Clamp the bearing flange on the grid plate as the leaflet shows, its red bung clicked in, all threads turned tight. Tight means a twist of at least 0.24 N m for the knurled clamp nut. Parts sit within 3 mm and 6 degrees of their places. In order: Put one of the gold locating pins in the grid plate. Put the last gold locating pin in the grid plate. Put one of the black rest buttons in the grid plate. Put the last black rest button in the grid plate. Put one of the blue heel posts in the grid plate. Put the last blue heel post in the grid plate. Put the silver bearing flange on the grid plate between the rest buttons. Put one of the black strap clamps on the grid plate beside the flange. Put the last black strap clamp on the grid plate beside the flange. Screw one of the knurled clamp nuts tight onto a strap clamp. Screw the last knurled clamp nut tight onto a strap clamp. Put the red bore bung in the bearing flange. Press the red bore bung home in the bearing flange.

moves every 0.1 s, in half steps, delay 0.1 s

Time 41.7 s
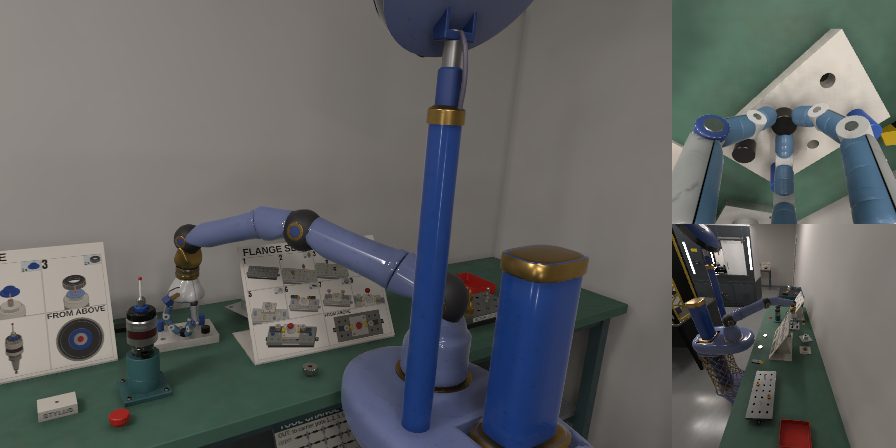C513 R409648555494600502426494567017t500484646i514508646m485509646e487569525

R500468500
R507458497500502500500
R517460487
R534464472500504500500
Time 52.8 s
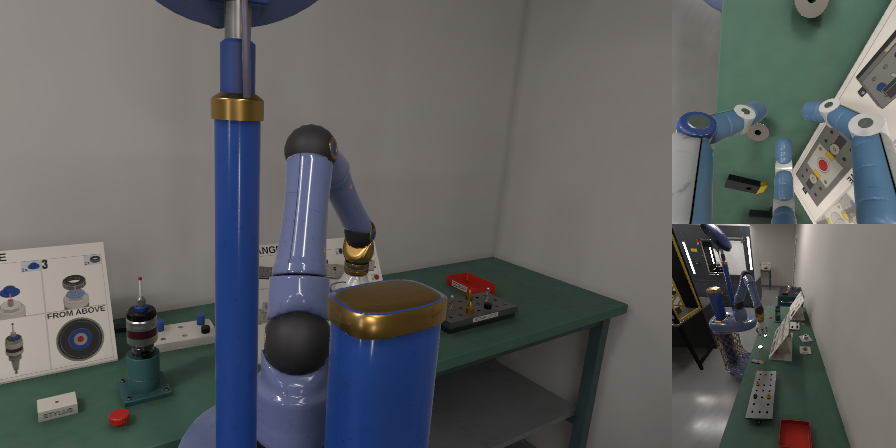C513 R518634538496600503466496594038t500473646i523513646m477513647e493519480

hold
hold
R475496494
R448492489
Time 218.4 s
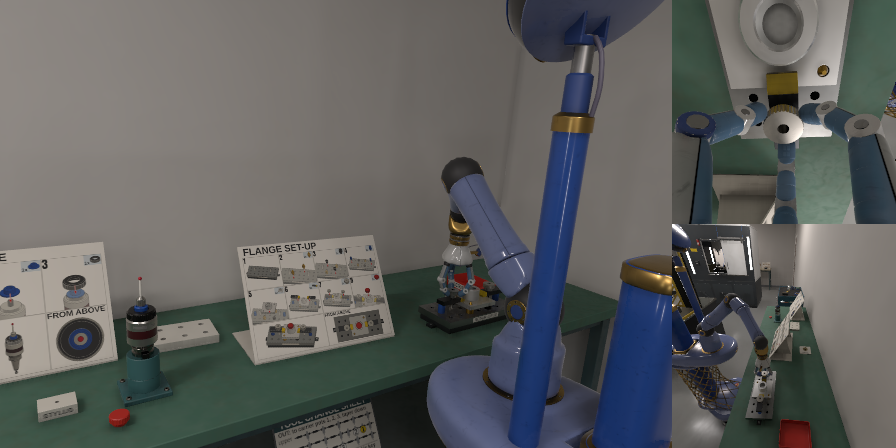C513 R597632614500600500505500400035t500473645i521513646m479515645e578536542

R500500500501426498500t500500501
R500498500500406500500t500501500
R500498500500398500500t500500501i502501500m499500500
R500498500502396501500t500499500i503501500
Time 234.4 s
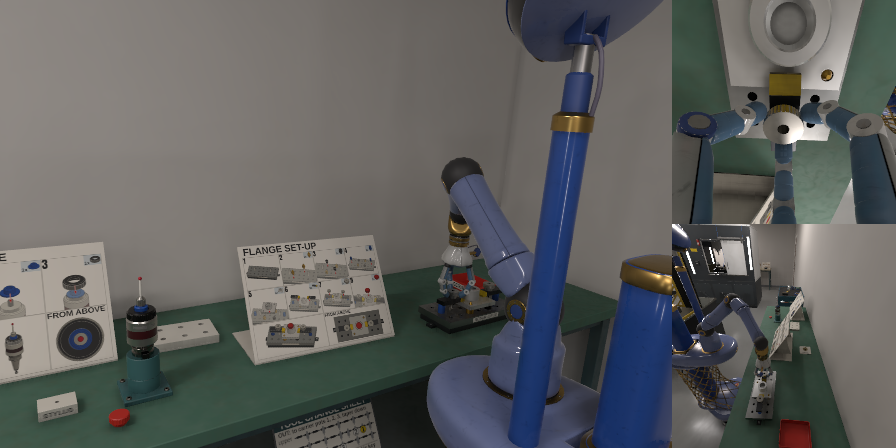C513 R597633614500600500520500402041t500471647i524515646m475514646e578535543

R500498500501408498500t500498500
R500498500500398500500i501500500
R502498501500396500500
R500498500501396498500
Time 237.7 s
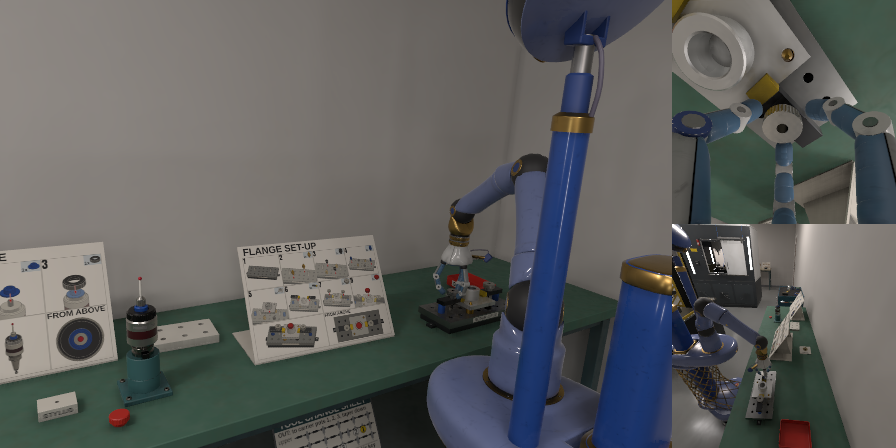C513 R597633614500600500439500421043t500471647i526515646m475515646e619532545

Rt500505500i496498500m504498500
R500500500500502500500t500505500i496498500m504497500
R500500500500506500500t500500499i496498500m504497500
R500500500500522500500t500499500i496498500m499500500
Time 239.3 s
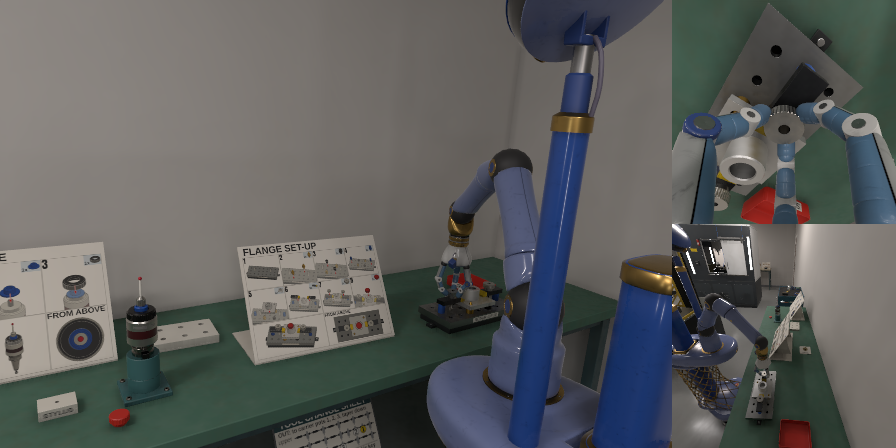C513 R597633614500600500452500588028t500479645i519510645m482513646e603530543

R500500500500600500500
R500500500500600500500
R501498498500600500500
R503500499500600500500
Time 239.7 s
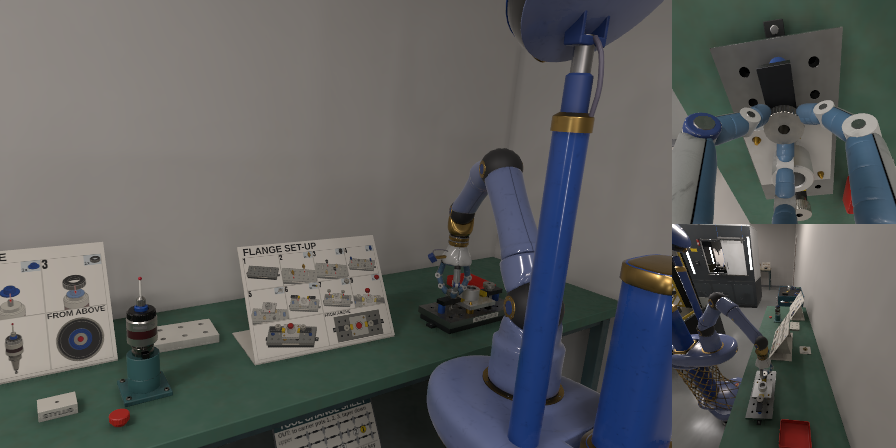C513 R597633614500600500528500596028t500478645i519510645m481513646e597530543

R501500498499600502500
R501500498499602502500
R501500498500600500500
R501500498500600500500
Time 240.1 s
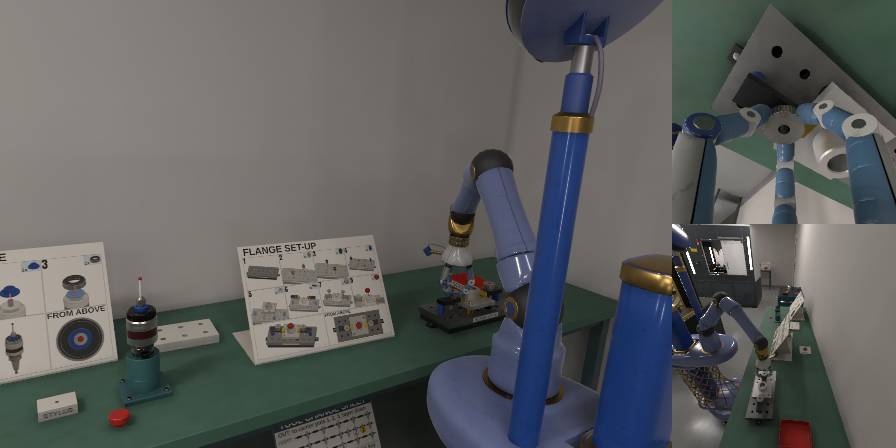C513 R597633614500600500587500550028t500478645i519510645m482513646e591531543

R501500498500602500500i462482471e482504498
R501500498500602500500
R500500500499598502500i460485471m533474471
R502500501499580502500m531472472
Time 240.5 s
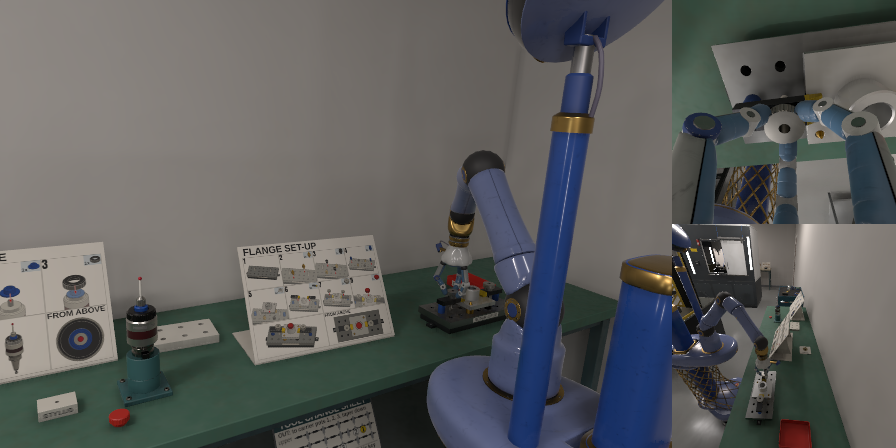C513 R597633614500600500597500475028t500478645i522507646m485515645e587532543

R503500502500562500500i457489470m528470472
R502500501500536500500i456490469m527467472
Rt501531481i458494471m527465471
Rt501531481i457496471m526463471
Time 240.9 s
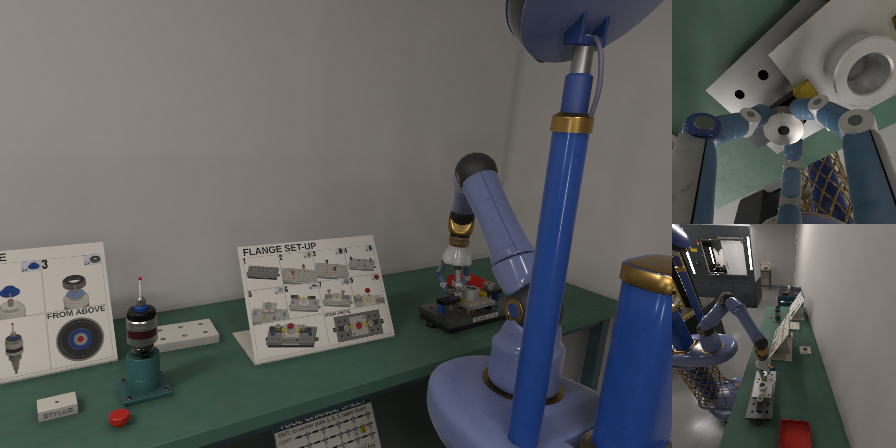C513 R597633614499600500581501441027t500479645i521502644m487519645e585533543

hold
R499498497500502500500t501531481i457497472m525462470
R499498497500514500500t501531481i457498472m525461470
R499498497500528500500t501531481i456499472m524460470
R499500497500532500500t501531481i456500472m524459469
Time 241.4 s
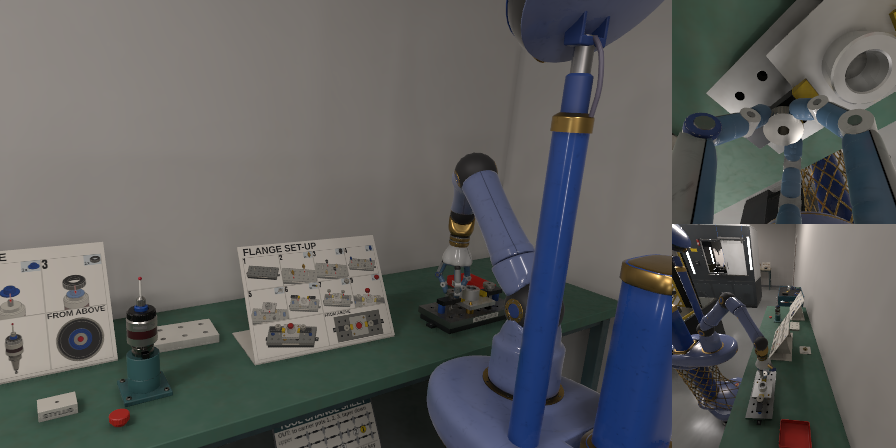C513 R597633614499600500577501436027t500479645i520502644m487519645e584533543

R499500497498530499500t502531481i456501472m523458469
R498498496498520499500t502531481i456503473m523456469
Rt502531481i456504473m522455469
Rt502531481i455505472m521454468
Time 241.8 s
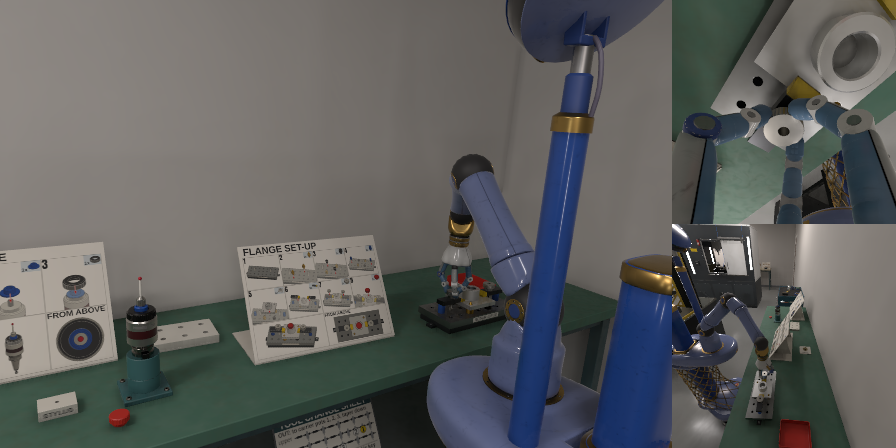C513 R597633614500600500565500424027t500479645i520502644m488520645e583534543

Rt502531481i455506473
Rt501524487i461499477m524462473
Rt501509497i487498495m511485493
Rt500499500i501500500m500500501
Rt500499500i500502500m499501500
R499498497t500499499i500503500m497501500
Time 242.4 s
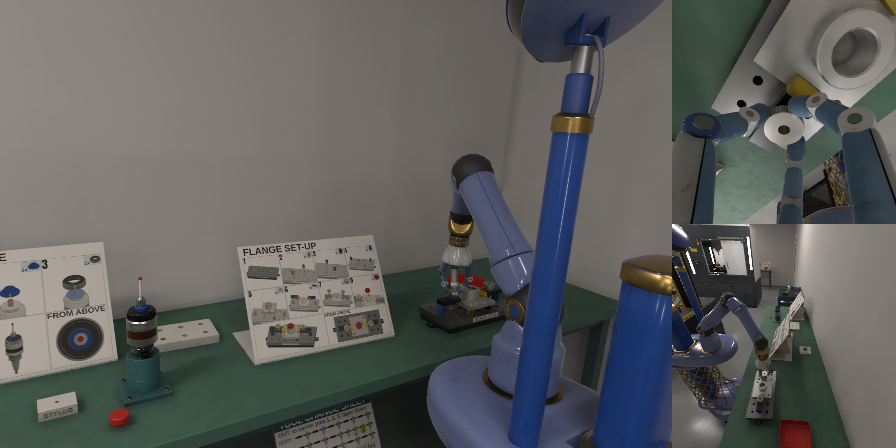C513 R597633614500600500565500424032t500476646i524500645m488522645e583534543

R501498498500500500500t500499500i500503500m497500500
R501496498t500495500i504506500m492501501
R501480498t500489500i507512500m487499501
R498466499t500490500i508513501m488497501
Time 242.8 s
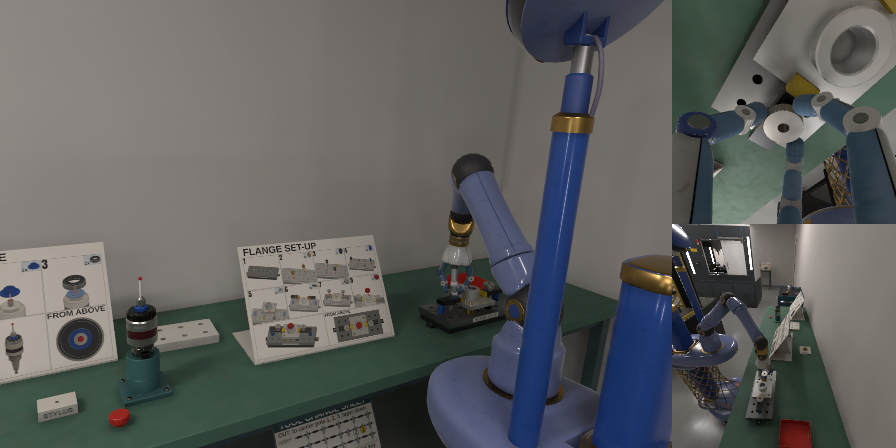C513 R597631614500600500565500424042t500471646i527507645m481522646e583533542

R491468492500496500500t500495501i503510502m491496501
R481478478500490500500t500500501i500505501
R463488460500486500500m497498500
R447496445500484500500
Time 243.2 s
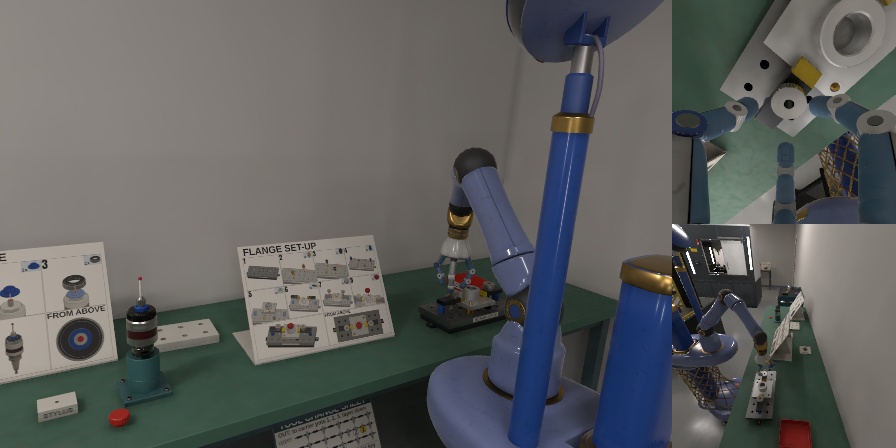C513 R592626609500600500569501428052t500466647i530517646m472518647e582528536

R440498438500482500500
R439498436498480499500
R441498437498480499500
R440500438500482500500
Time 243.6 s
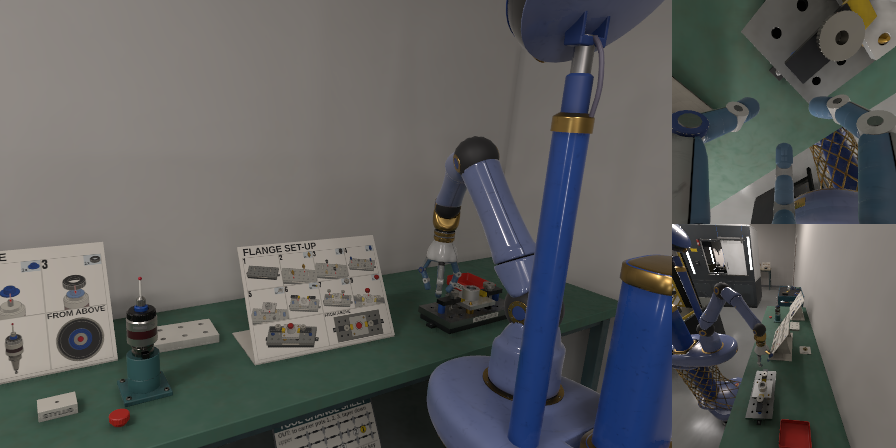C513 R579626595500600501579500439052t500466647i530517646m471517646e580521525

R440500438500482500500
R441498437497482501500
R439498436497482501500
R441500437498480499500
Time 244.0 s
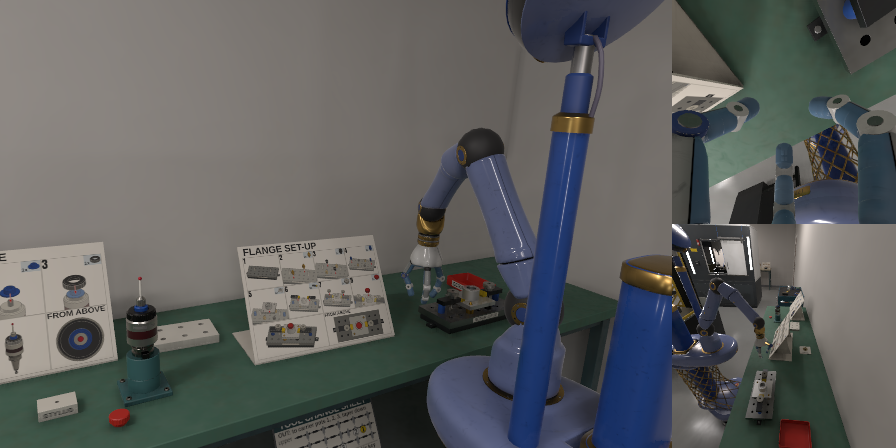C513 R566626581500600501587500451052t500466647i530517646m471517646e579517515

R441500437498480499500
R440498438499482502500
R440498438499482502500
R439498436498480499500
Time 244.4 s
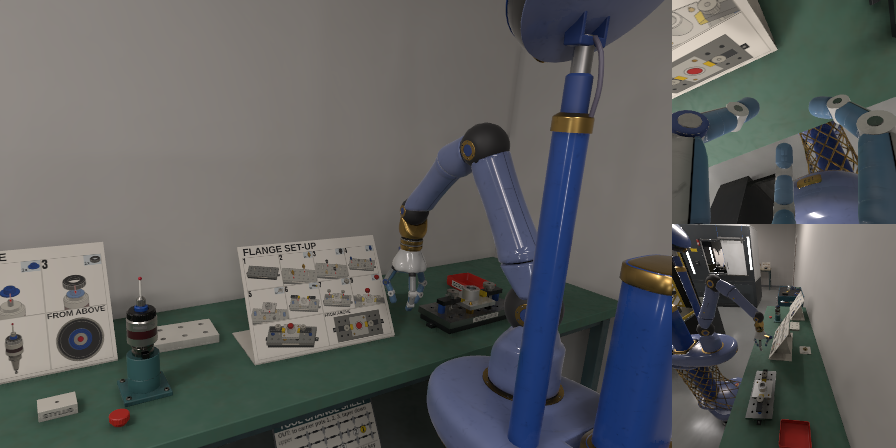C513 R552626567500600501593500464052t500466647i530517646m471517646e579515507

R439500436498480499500
R441500437499482502500
R441498437499482502500
R441498437499482502500
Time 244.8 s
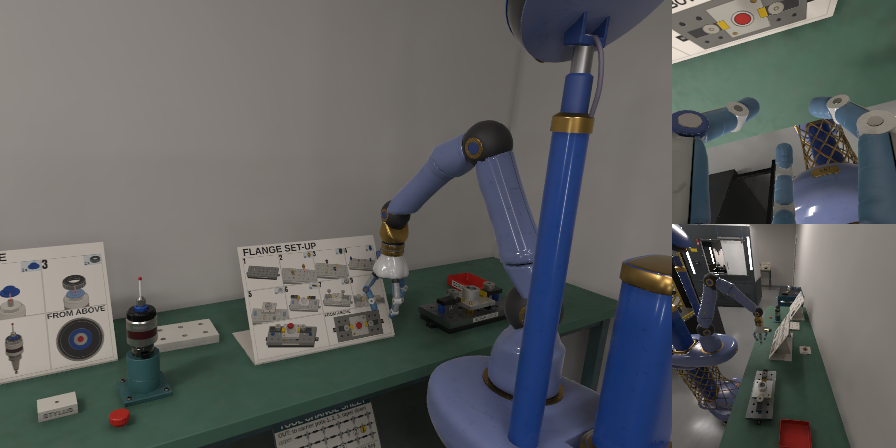C513 R539626553500600501598500478052t500466647i530517646m471517646e579514501

R440498438499482502500
R440498438500480500500
R439500436498480499500
R439500436497482501500
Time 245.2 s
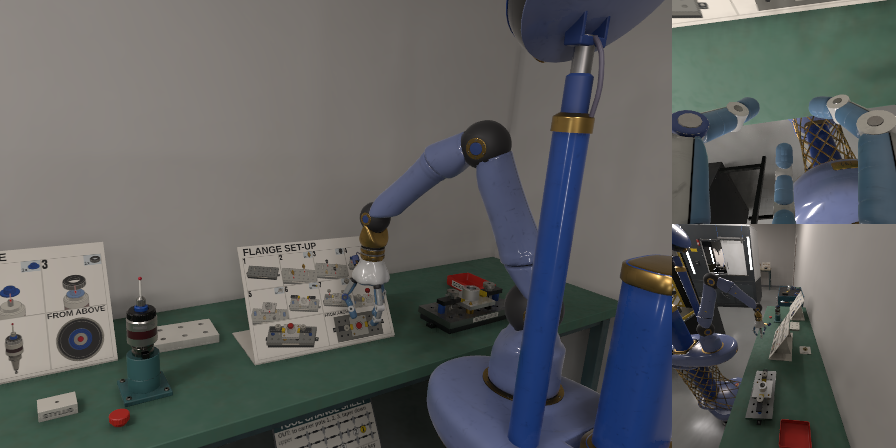C513 R525625539500600501600500493052t500466647i530517646m471517646e576514497

R441500437499482502500
R440498438499480502500
R441498437499480502500
R441498437500482500500
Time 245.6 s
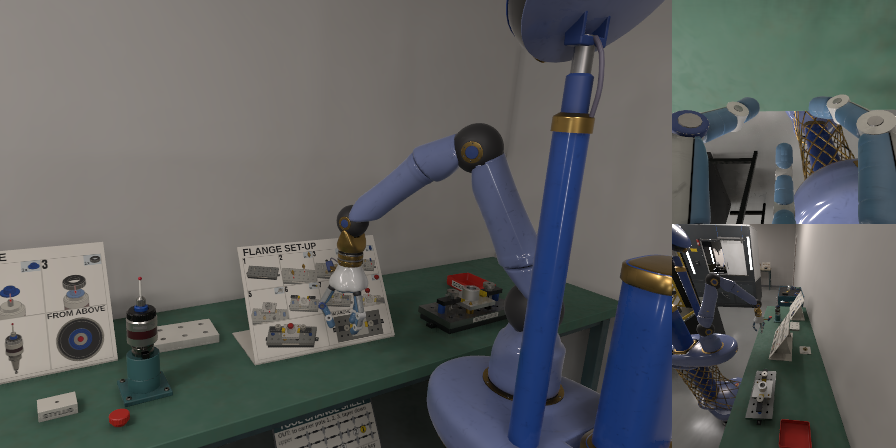C513 R512625525500600500600500508052t500466647i530517646m471517646e571516493

R441498437500482500500
R438500437499480502500
R440498438499480502500
R443498440499482502500
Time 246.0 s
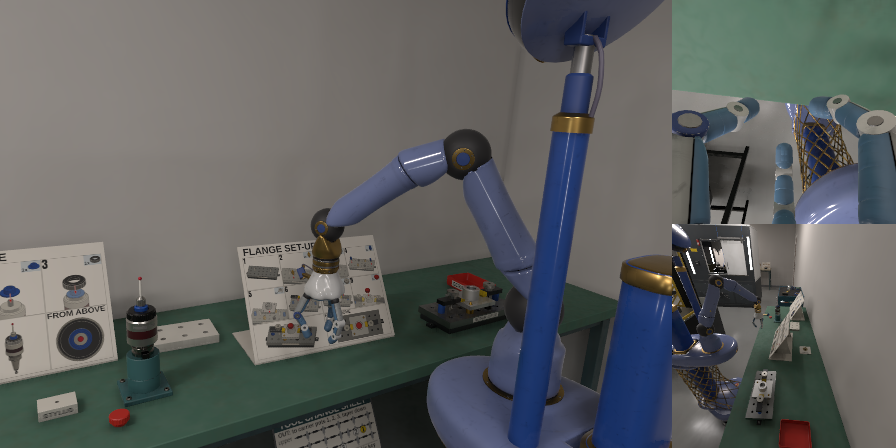C513 R498625511500600500597500522052t500466647i530517646m471517646e564519489

R455500451499486502500
R467500465499490502500
R483498482
hold
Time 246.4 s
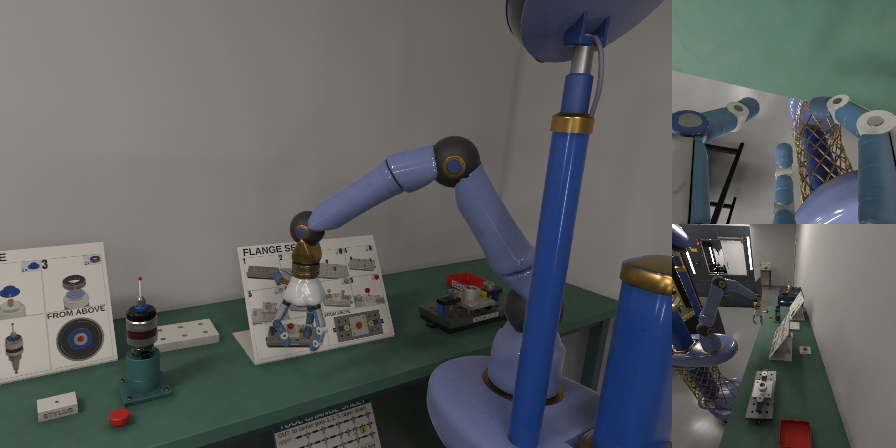C513 R490625503500600500595500530052t500466647i530517646m471517646e560522487

hold
R502500501500500500500
hold
B504506500
B512516500
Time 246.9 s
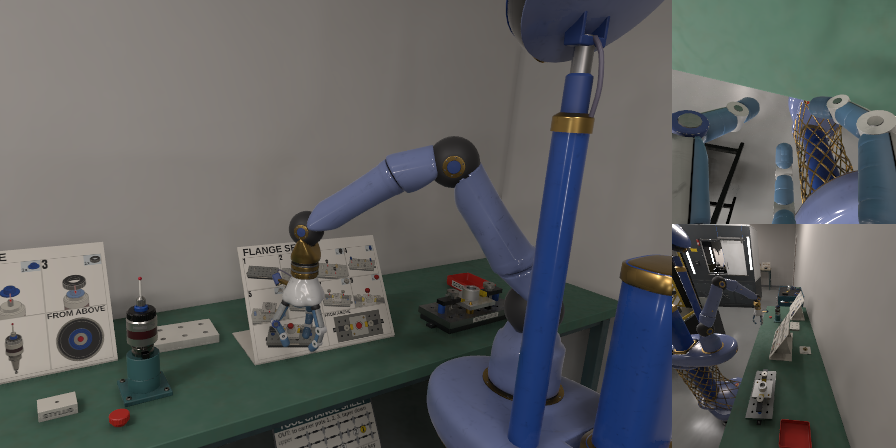C513 R491625503500600500595500530052t500466647i530517646m471517646e559522487

B520527500
B526537500
B530543499
B533547499
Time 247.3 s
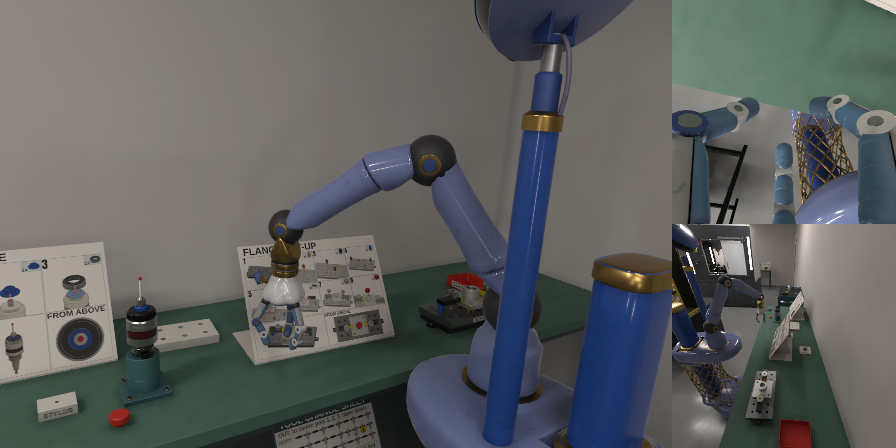C513 R474625503500600500595500530052t500466647i530517646m471517646e540522488

B533547500
B532546500
B528540500
B523532500
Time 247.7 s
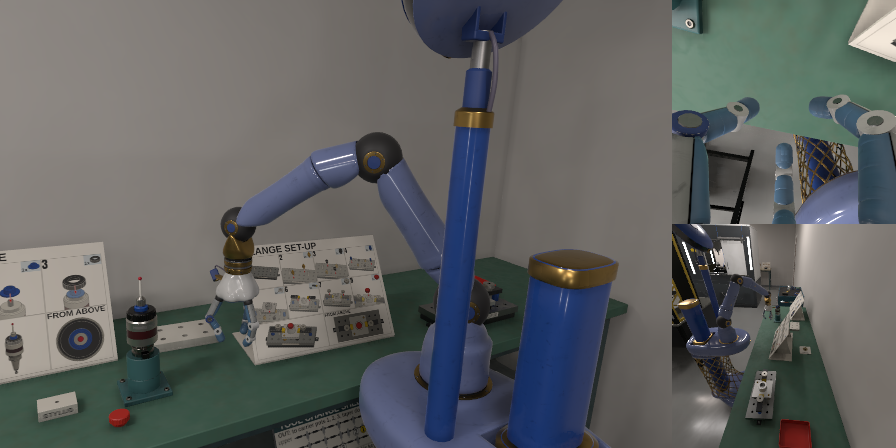C513 R449625504500600500595500530052t500466647i530517646m471517646e516522488

B516522500
B507511500
hold
hold
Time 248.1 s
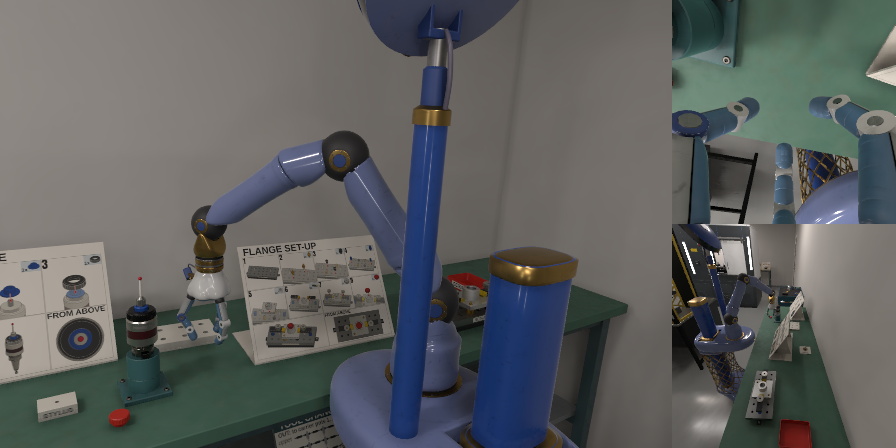C513 R439625504500600500595500530052t500466647i530517646m471517646e509522489

hold
hold
hold
R498500477500494500500
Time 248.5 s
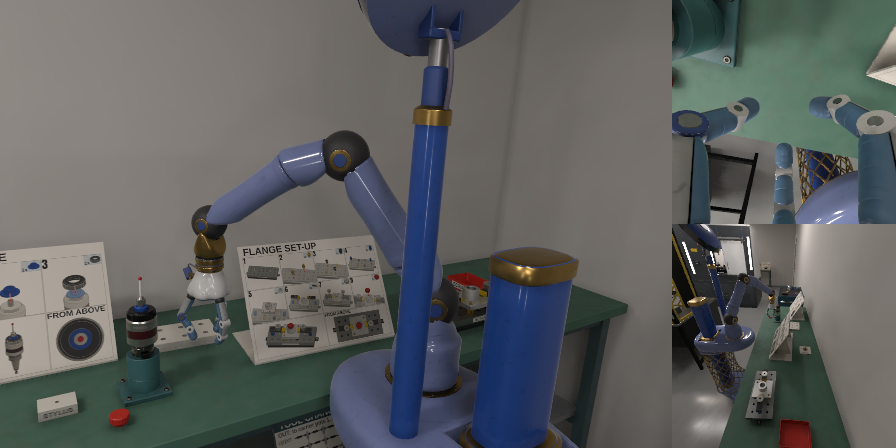C513 R439625504500600500595500530052t500466647i530517646m471517646e509522489

R494500449500490500500
R491498421500484500500
R488498403500478500500
R486500394500476500500
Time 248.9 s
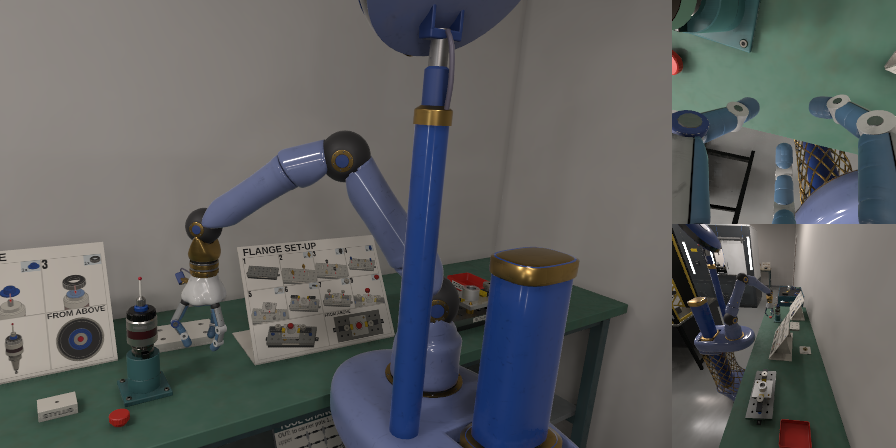C513 R438625491500600500592500539052t500466647i530517646m471517646e508522483

R484500393500476500500
R469500403500474500500
R447500419499472502500
R419500452497472501500
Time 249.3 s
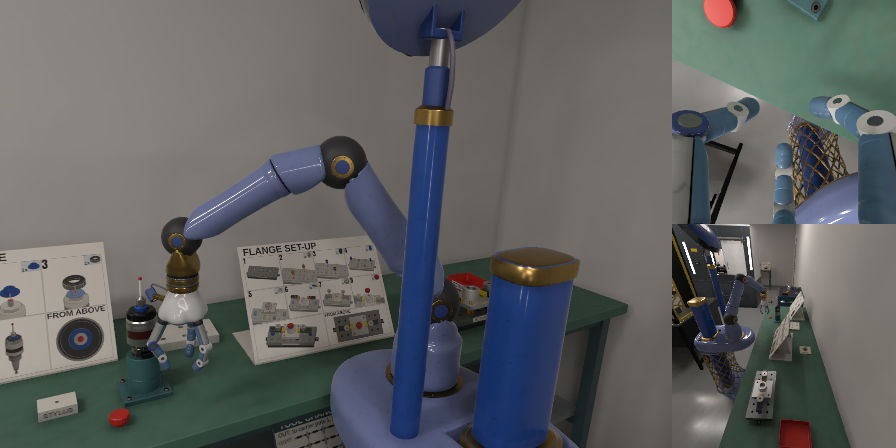C513 R432625469500600501583499556052t500466647i530517646m471517646e503527476

R404500487497472501500
R402506509499474502500
R410514519499478502500
R438542516499478502500
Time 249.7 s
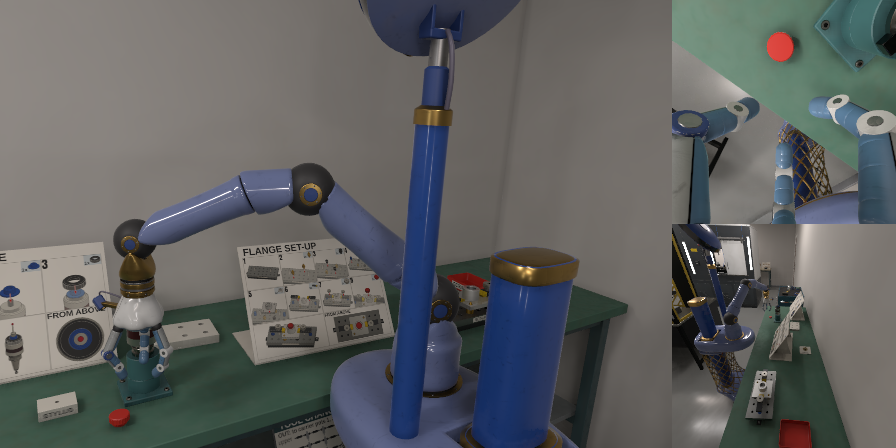C513 R412626466501600500569499572052t500466647i530517646m471517646e487543476

R470568510501480503500
R490564505501484503500
R498546503499490502500
R500524504499494502500
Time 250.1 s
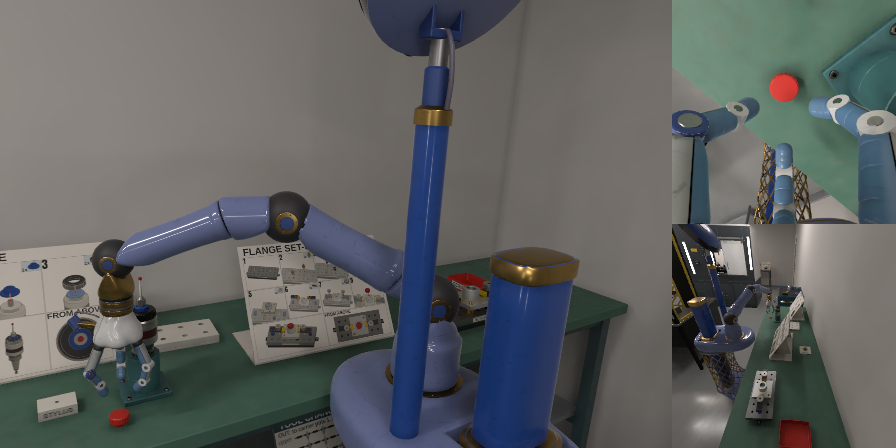C513 R406638467501600500559499581052t500466647i530517646m471517646e482552477

R501508503
hold
hold
hold
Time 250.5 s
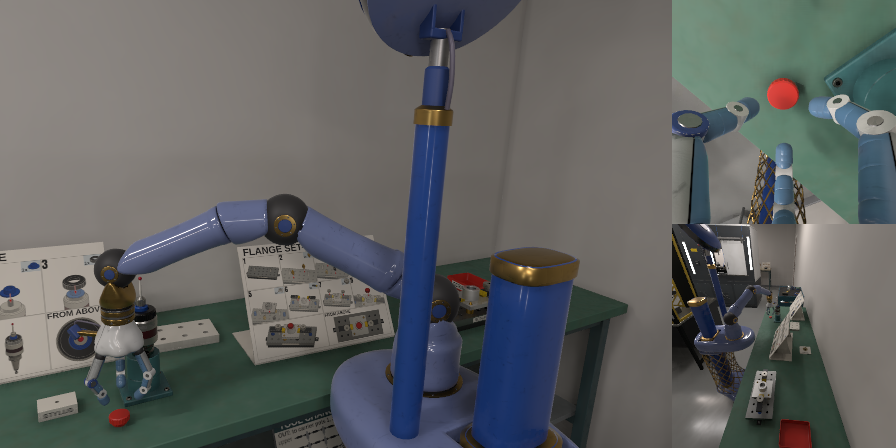C513 R406640468500600500557500582052t500466647i530517646m471517646e482552477

hold
R498498499
hold
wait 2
R494516501
